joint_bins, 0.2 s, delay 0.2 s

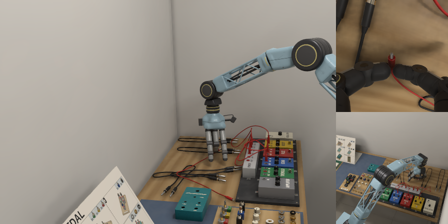R joints 19 42 5 75 1 67 -133, 815 -196 32, -4 9 -100, -46 88 10, 2, tips 0 -14 158, 30 95 177, 0 11 160, -30 95 176. Torso joints 320. Base. Camera 241 1500 722, 41 -87 -27, -91 -41 -5

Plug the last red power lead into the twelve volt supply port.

128 129 128 129 128 126 128 0 128 128 128 128 128 128 128 128 128 128 128 128 128 128 128 128
